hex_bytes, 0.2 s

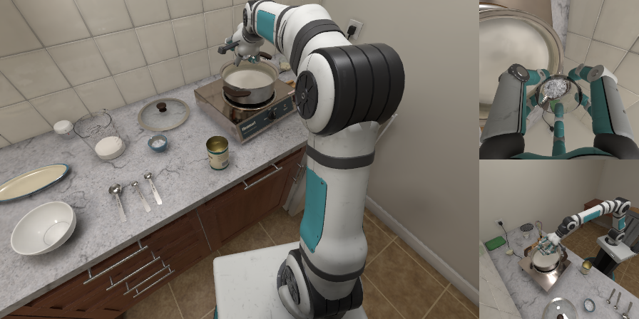R 14 371 811, -15 67 73, 47 -60 65, 61, tips 0 -39 147, 37 -12 146, 23 31 146, -22 30 147, -37 -12 146. Base. Camera 642, 0 79 62, 100 0 0

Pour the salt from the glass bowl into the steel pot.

79F8F28526BB8B0825B54800800800800800800800800800800800800800800800800800800
